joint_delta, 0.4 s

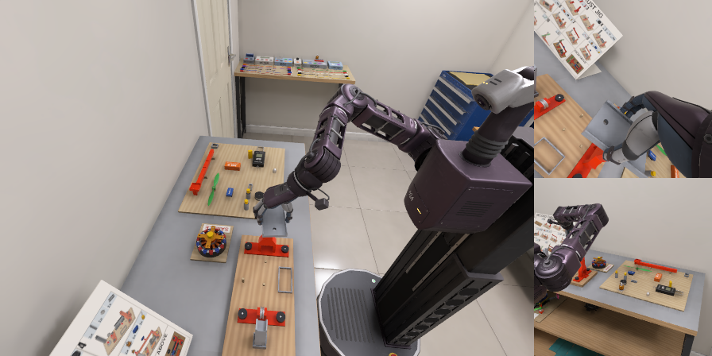R joints 114 4 -106 86 78 -69 81, 540 111 1099, 1 0 -100, 99 11 1, 59, tips 13 3 105, 20 75 105, 5 75 105, -9 36 47, -18 35 43. Torso joints 682. Base. Camera 552 528 1614, 2 -75 -66, -100 -7 4

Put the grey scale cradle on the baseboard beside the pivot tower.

R359395541371381454531485t501516500i499491500m500493500r500500500l500500500 B500500500
